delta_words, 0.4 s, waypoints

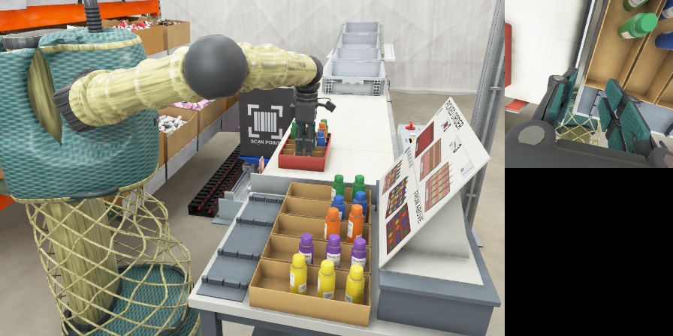R 153 446 1147, 0 100 1, -26 1 -96, 42. Base. Camera 631, -1 41 91, 100 2 0

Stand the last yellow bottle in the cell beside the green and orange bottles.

R left 22 down 10 near 147 tipaway 0 B500500500
